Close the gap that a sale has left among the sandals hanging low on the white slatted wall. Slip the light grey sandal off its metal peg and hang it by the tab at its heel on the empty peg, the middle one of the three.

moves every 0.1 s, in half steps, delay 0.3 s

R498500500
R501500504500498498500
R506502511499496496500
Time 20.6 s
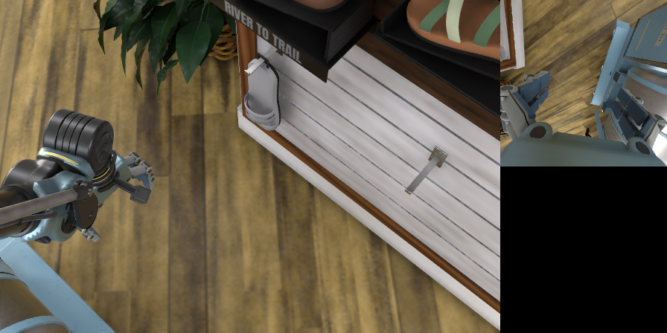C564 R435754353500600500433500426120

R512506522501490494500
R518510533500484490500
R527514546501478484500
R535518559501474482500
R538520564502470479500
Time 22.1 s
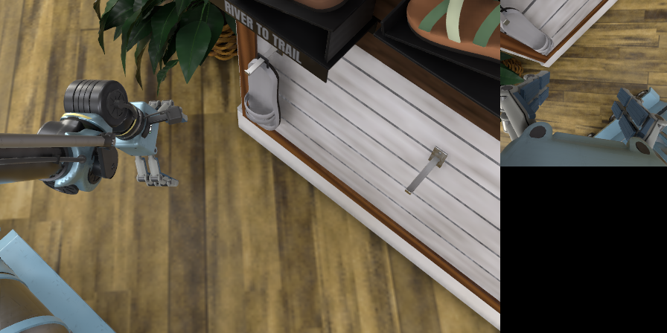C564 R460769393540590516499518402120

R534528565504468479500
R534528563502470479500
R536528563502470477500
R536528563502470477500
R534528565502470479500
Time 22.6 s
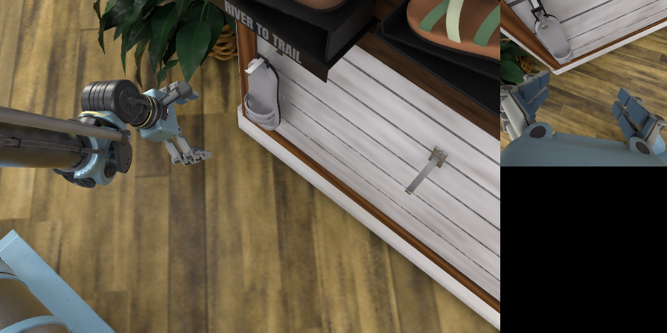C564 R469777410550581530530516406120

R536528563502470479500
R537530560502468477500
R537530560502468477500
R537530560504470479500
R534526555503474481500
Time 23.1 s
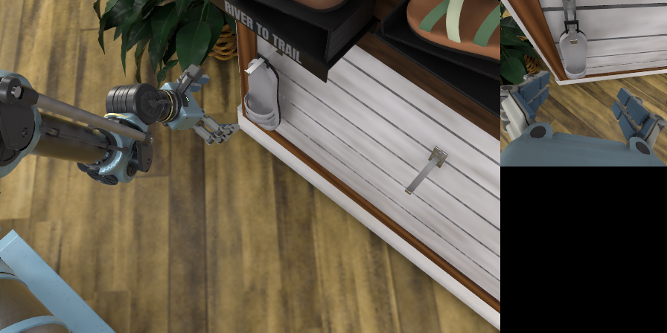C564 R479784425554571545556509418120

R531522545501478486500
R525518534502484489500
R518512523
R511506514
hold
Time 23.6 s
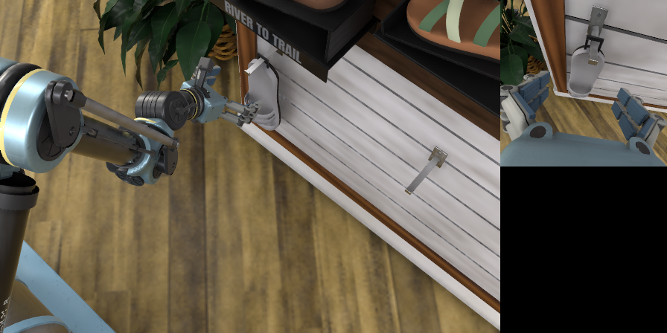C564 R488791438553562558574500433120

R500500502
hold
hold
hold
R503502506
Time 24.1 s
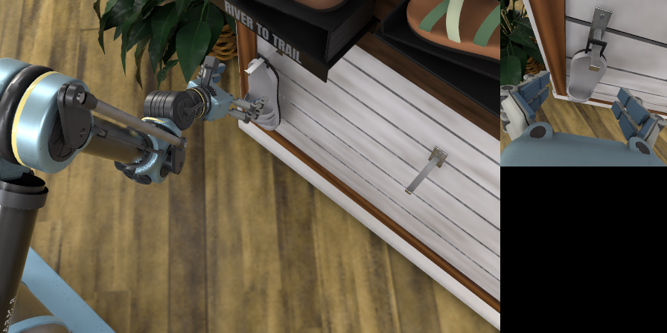C564 R489792440553561559574500433120

R510504510500500500493
R520506519
R525508528500500500487
R533512535
R535510536500500500494
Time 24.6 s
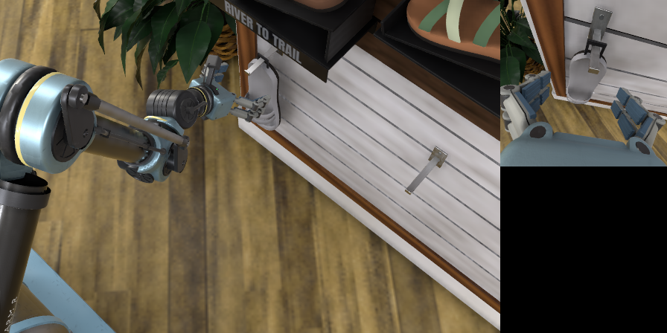C564 R492793442553561559574500433112

R535508534
R529506533
R521504525
R511502516
hold
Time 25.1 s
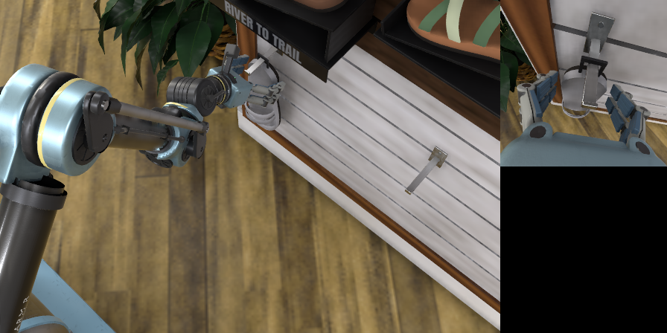C564 R501795451553562558574500433099

hold
R498500500500500500472
hold
hold
hold
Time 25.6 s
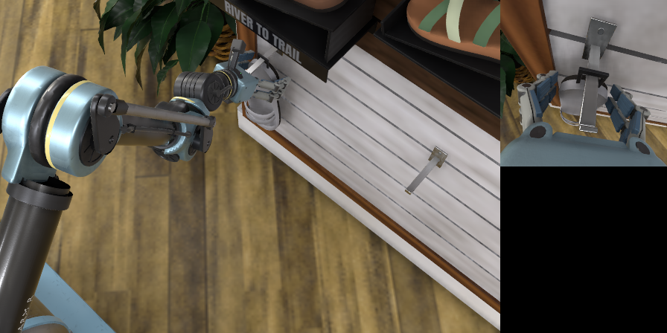C564 R502796453553562558574500433099

R500500500
R500494502500500500496
R500488502
R498486500
R498488500
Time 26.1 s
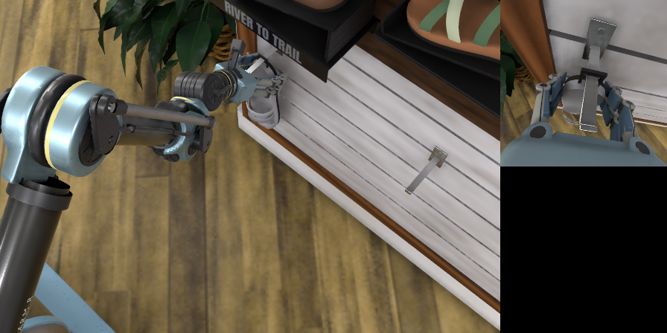C564 R502795453553562558574500433072

R498492500
hold
hold
hold
R495498495
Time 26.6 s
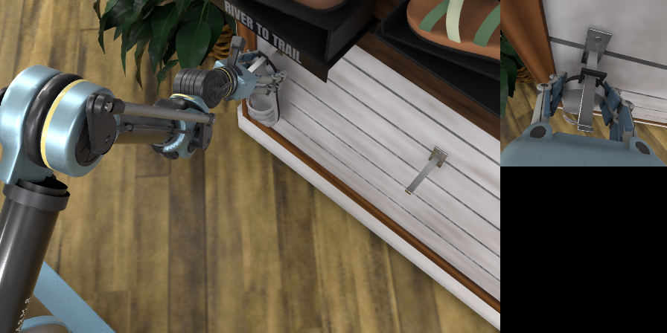C564 R502793453553562558574500433071

R488498488
R480498479
R472498471
R467498465
R467500465
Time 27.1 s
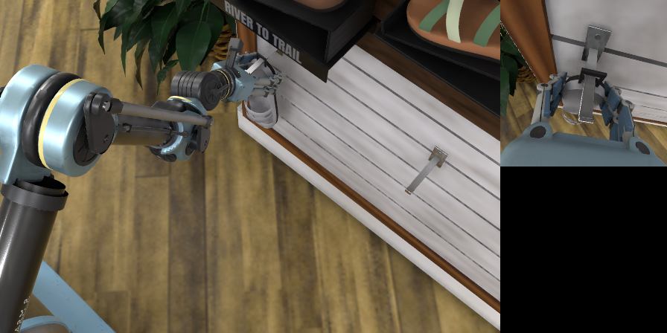C564 R500793450553562559574500433071

R469500465
R471498465
R481498463
R492496459
R514494455
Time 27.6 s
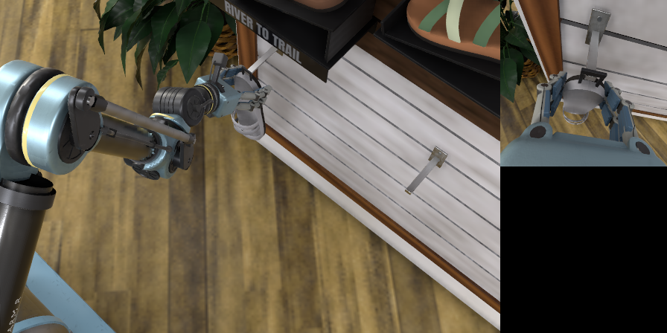C564 R492793441553561559574500433071

R534492451
R557490445
R570488438
R579488433
R583488430
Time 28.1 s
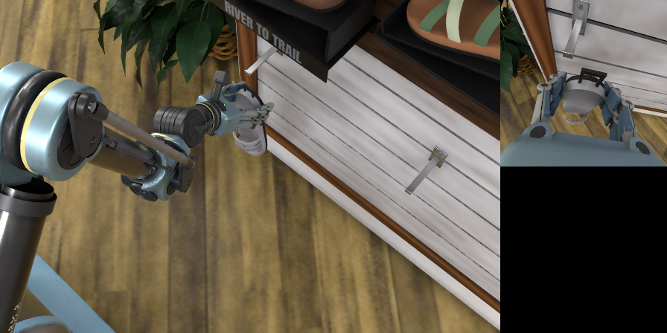C564 R500791426553562559574500433071

R583488430
R583492430
R582494428
R584496428
R582498428500502498500
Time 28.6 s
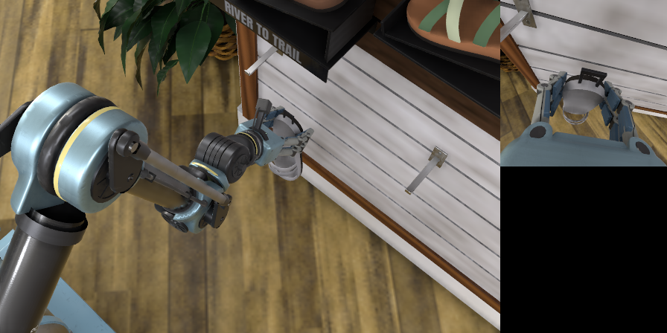C564 R522789407552562559575501433071

R582500428
R580504426
R580506426
R580508426
R578508429
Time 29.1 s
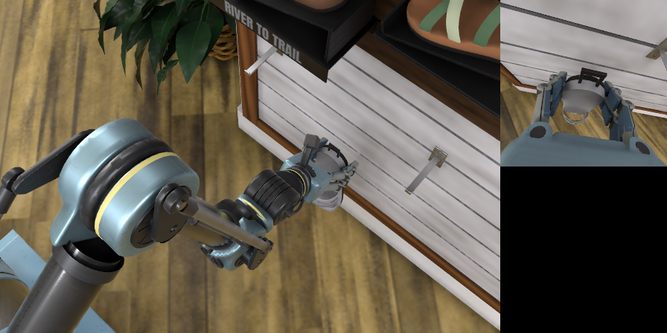C564 R542789388553562559574500433071

R571508434
R565508443
R558508459
R550506473
R534502488
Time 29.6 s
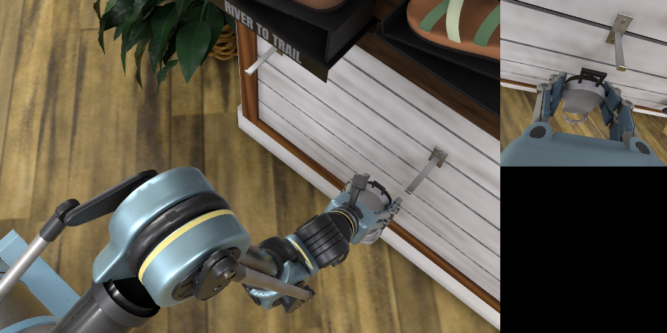C564 R564792369553562559574500433071

R520498500
R509498506
R503498504
hold
hold
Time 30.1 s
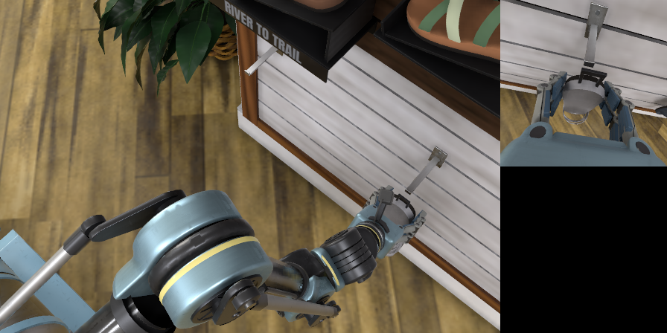C564 R571793366553562558574500433071

hold
hold
hold
hold
R498496502
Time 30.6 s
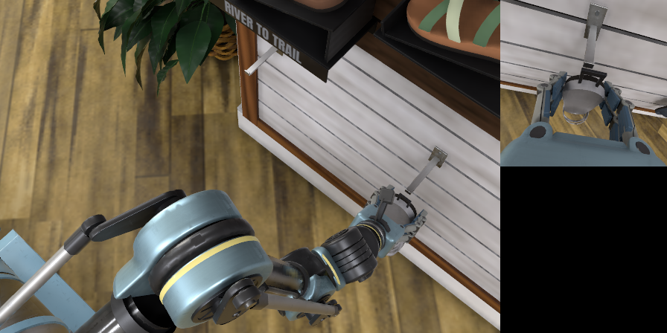C564 R571793366553562558574500433071

hold
hold
R498498500
hold
R499498504
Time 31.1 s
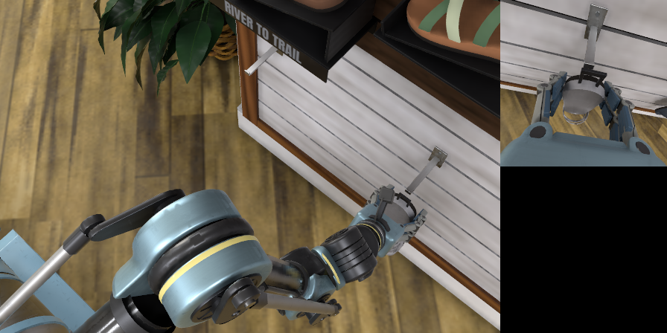C564 R571793367553562558574500433071

R500500510
R503500516
R509498517
R514498520
R518498523
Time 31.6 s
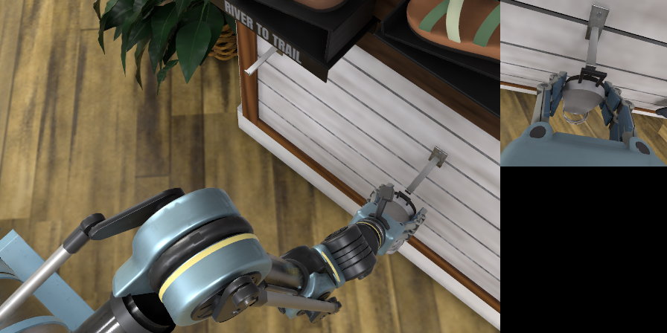C564 R571793368553562558574500433071

R521498527
R523498528
R526498532
R526500532
R519506525
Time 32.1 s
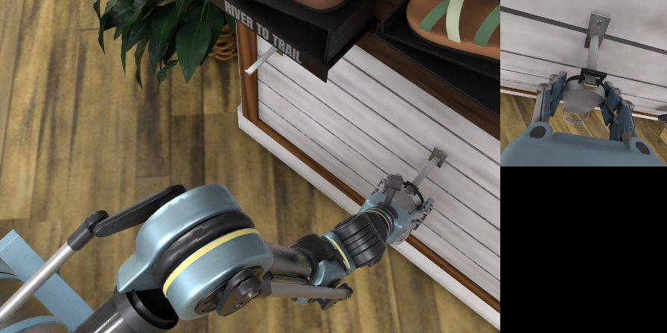C564 R577793375553562558574500433071

R513510518
R508508511
R503506506
hold
hold
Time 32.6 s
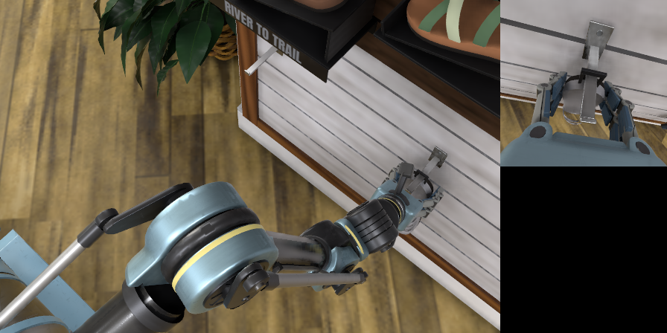C564 R582795380553562558574500433071

hold
R498498502500498500525
hold
R500498500
hold
R495498497500500500510
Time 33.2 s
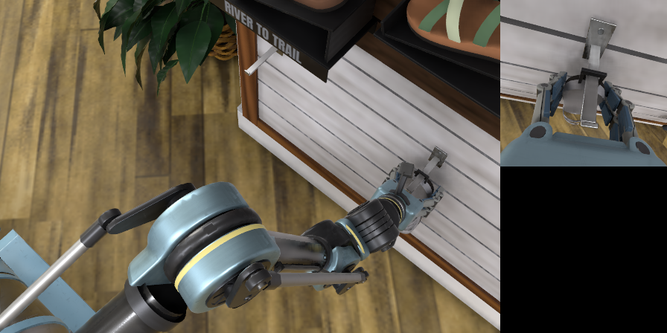C564 R582795381552562559575500433081

R490498492
R482494481500500500509
R470488469
R457478455500500500507
R449468444
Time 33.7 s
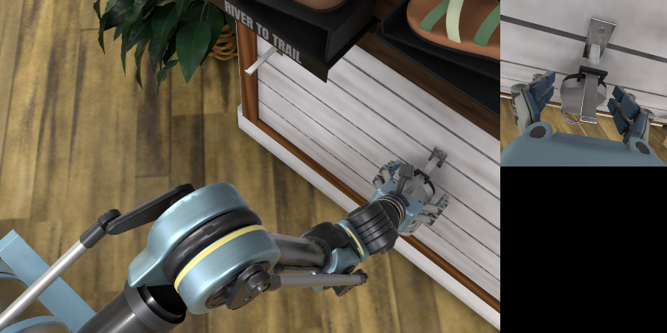C564 R580795378552562559575500433113

R446460441
R449452442
R454450449
R462454458
R472464471
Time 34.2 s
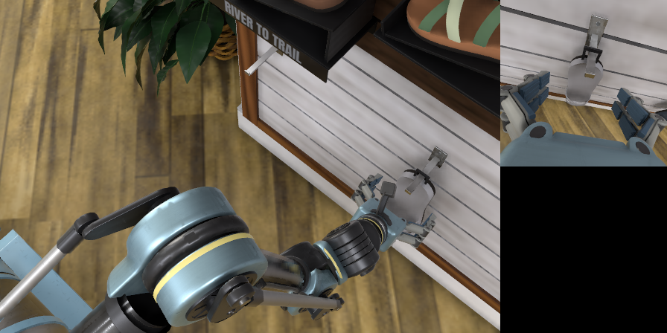C564 R568788366552561559575500433120

R483476483
R490486492
hold
hold
hold
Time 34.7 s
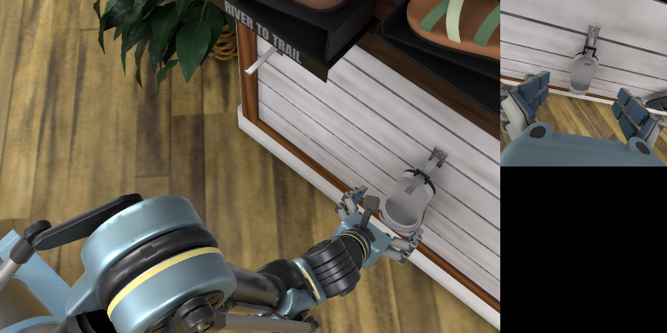C564 R560778357552561559575500433120

hold
hold
hold
hold
hold
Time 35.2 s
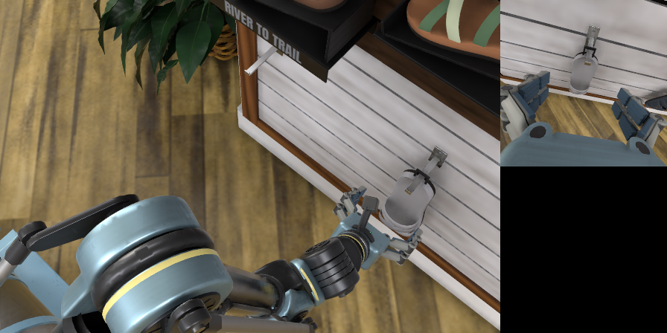C564 R560778357552562559575500433120

hold
hold
hold
hold
hold
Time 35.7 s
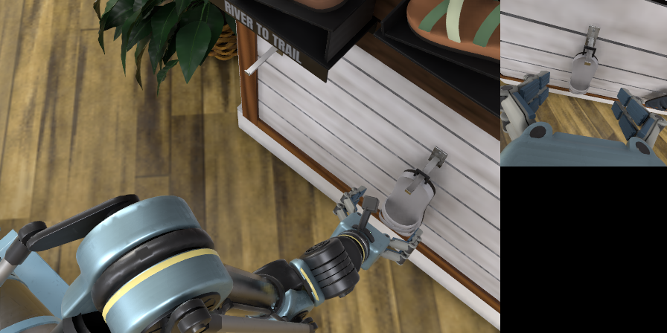C564 R560778357552562559575500433120

done
